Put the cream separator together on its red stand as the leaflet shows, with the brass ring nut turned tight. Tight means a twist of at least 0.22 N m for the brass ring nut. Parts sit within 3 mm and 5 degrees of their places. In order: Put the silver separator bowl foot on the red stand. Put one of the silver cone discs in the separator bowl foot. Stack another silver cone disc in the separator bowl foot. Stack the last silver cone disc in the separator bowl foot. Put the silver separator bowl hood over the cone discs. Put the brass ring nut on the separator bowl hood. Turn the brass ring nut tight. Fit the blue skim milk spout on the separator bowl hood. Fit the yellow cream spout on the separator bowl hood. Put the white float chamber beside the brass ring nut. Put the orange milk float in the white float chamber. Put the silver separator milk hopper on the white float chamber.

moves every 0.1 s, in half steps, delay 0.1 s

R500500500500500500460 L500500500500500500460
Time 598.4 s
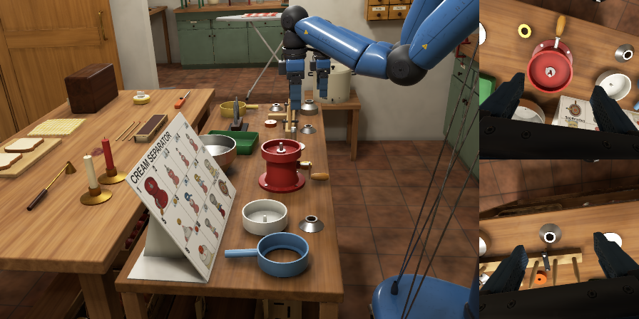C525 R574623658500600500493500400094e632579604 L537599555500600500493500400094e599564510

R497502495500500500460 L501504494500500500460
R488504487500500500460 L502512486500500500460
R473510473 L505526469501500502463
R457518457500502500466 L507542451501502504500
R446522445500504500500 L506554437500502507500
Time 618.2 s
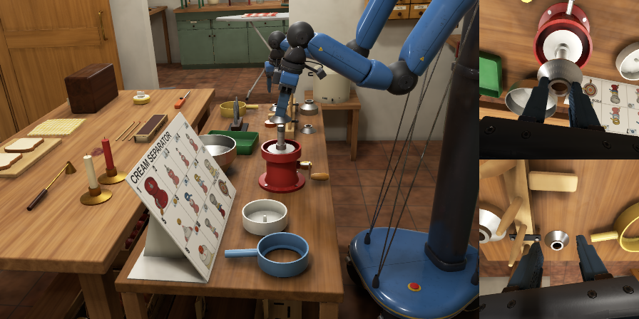C525 R535637723498597525400500493048e610589681 L526608561475597504487501401031e613586560

R508546573501524502500
R506554560501516502500
R503546535502508499500
R500530514
R500514503501500502500
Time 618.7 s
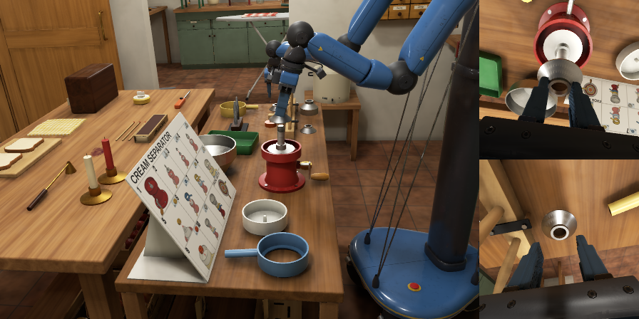C525 R536650741504597525401500514048e605585689 L526608561475597504487501401031e613586560

hold
R500500497
hold
hold
L500500500
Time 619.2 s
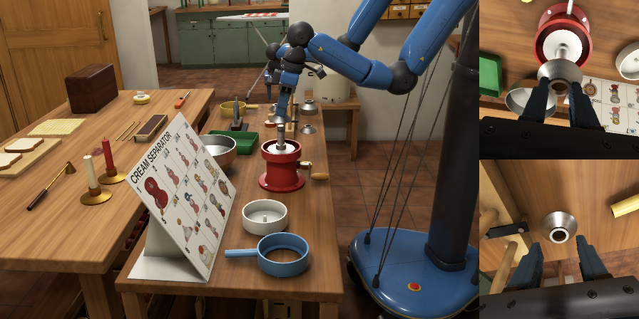C525 R536652741503597526401500514048e604585689 L526608561475597504487501401031e613585560

hold
L500500497
hold
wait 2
L501510502498502501500
L501524502
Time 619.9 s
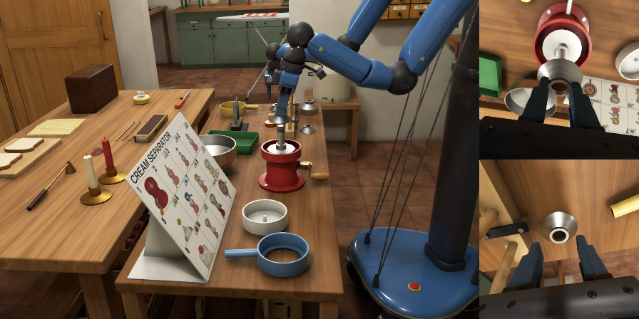C525 R536652741503597526401500514048e604585689 L526608560475597504487501401031e613586560

L503538500
L502550499
L500554500
L500550500
L500546500
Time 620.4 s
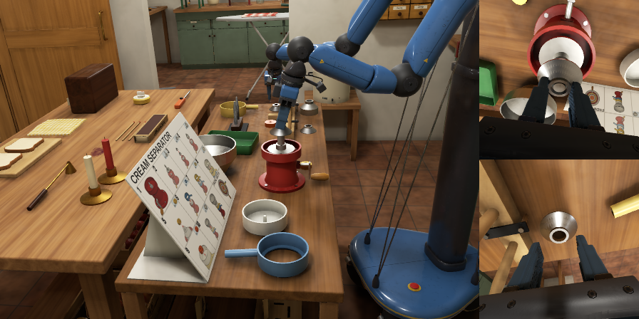C525 R536652741503597526401500514048e604585689 L526619560474597504486500401031e617588560

L500540500
L500530500
L502524499
L502516499
L500510500500500500515
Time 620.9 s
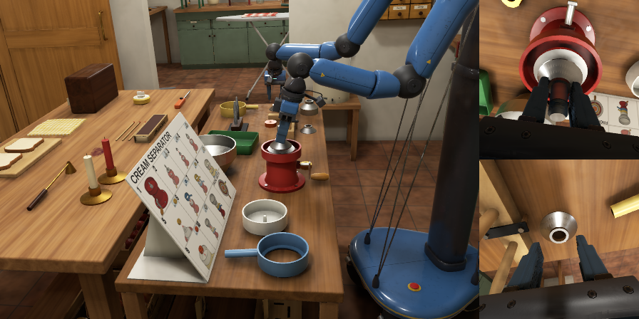C525 R536652741503597526401500514048e604585689 L526630560474597504486500401031e620589560

L501506502
hold
hold
hold
hold
R500510500 L504486499
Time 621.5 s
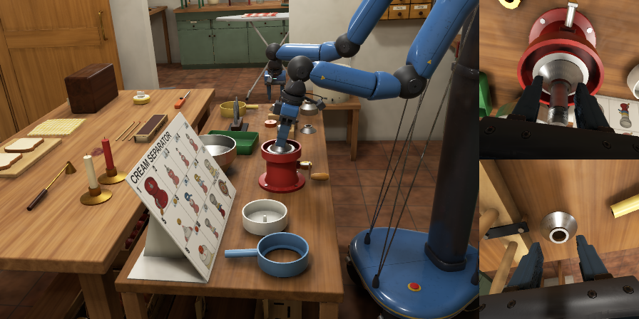C525 R536652741503597526401500514048e604585689 L526631560474597504486500401046e620589561

R500524503 L509470499
R500534507 L513452498
R501538509 L518438497
R501528509 L518434497
R501516504 L522440499498500501503
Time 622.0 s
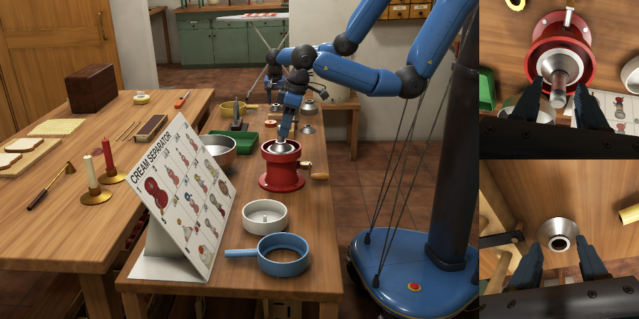C525 R536659742503597526401500514048e603584691 L529621560474597504486500401046e620589560

R501506502 L538454502500500507500
L558470505503500515500
L577480509503500522500
L591488511504500529500
L596494515506502533500
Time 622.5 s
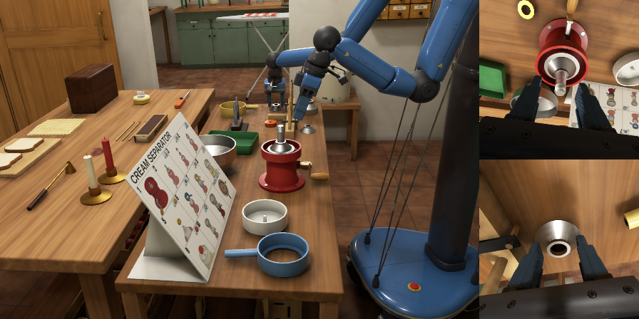C525 R536661743503597526401500514048e602583691 L542610561464593505486499401049e634594561

L596496515506502533500
R500500500 L591498514505500531500
L583502512504500527500
L559504507503500515500
L535502504502500506500
